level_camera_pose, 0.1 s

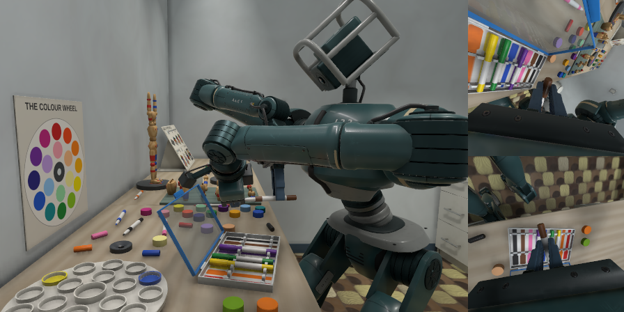R 107 184 701, 4 95 -30, 11 -30 -95, 11. L 2 187 682, 9 68 73, -10 -72 69, 14. Base. Camera 331, 0 13 99, 100 -1 0
R527546425504595470511470405011 L501547420509568573490428569014 B500500500

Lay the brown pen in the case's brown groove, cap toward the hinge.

R525546425504595470511470405000 L503547421509568573490428569000
